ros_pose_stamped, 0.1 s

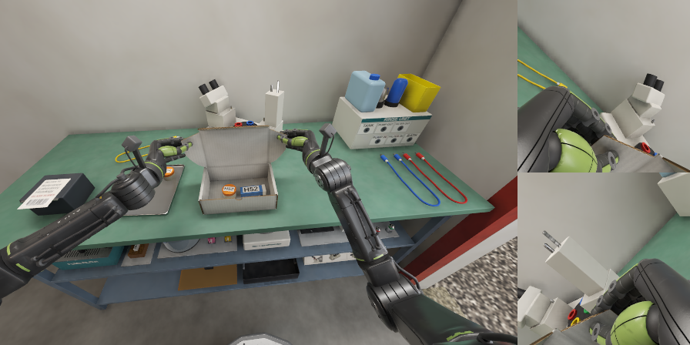R 626 -138 185, 66 74 -16, 75 -66 -1, 2, tips 15 36 124, 20 53 125, 4 54 125, -12 60 121, -27 59 109. L 628 161 177, 67 -72 -18, -73 -68 -1, 2, tips 15 -35 124, 21 -52 125, 4 -53 125, -12 -58 121, -28 -53 109. Base. Camera 105 -8 515, 73 -8 -68, -10 -99 0
right_pose: {position: {x: 0.6264, y: -0.1375, z: 0.1848}, orientation: {x: -0.695, y: -0.309, z: -0.592, w: 0.269}}
right_gripper: {position: 0.0018}
right_thumb: {thumb_x: 0.0151, thumb_y: 0.0363, thumb_z: 0.1237}
right_index: {index_x: 0.0204, index_y: 0.0525, index_z: 0.1247}
right_middle: {middle_x: 0.0039, middle_y: 0.0537, middle_z: 0.1254}
right_ring: {ring_x: -0.0125, ring_y: 0.0602, ring_z: 0.1214}
right_little: {little_x: -0.0274, little_y: 0.0593, little_z: 0.1090}
left_pose: {position: {x: 0.6278, y: 0.1614, z: 0.1772}, orientation: {x: 0.702, y: -0.309, z: 0.588, w: 0.255}}
left_gripper: {position: 0.0024}
left_thumb: {thumb_x: 0.0151, thumb_y: -0.0349, thumb_z: 0.1237}
left_index: {index_x: 0.0208, index_y: -0.0518, index_z: 0.1246}
left_middle: {middle_x: 0.0041, middle_y: -0.0529, middle_z: 0.1250}
left_ring: {ring_x: -0.0121, ring_y: -0.0577, ring_z: 0.1213}
left_little: {little_x: -0.0283, little_y: -0.0526, little_z: 0.1093}
base: {forward: 0.0000, left: 0.0000, turn_left: 0.000}

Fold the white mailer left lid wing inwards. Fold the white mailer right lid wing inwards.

right_pose: {position: {x: 0.6199, y: -0.1364, z: 0.1853}, orientation: {x: -0.701, y: -0.254, z: -0.626, w: 0.229}}
right_gripper: {position: 0.0000}
right_thumb: {thumb_x: 0.0161, thumb_y: 0.0440, thumb_z: 0.1212}
right_index: {index_x: 0.0201, index_y: 0.0485, index_z: 0.1233}
right_middle: {middle_x: 0.0046, middle_y: 0.0491, middle_z: 0.1233}
right_ring: {ring_x: -0.0125, ring_y: 0.0593, ring_z: 0.1214}
right_little: {little_x: -0.0269, little_y: 0.0582, little_z: 0.1085}
left_pose: {position: {x: 0.6217, y: 0.1591, z: 0.1766}, orientation: {x: 0.709, y: -0.253, z: 0.620, w: 0.219}}
left_gripper: {position: 0.0000}
left_thumb: {thumb_x: 0.0161, thumb_y: -0.0438, thumb_z: 0.1210}
left_index: {index_x: 0.0203, index_y: -0.0474, index_z: 0.1229}
left_middle: {middle_x: 0.0042, middle_y: -0.0498, middle_z: 0.1238}
left_ring: {ring_x: -0.0121, ring_y: -0.0564, ring_z: 0.1206}
left_little: {little_x: -0.0267, little_y: -0.0509, little_z: 0.1087}
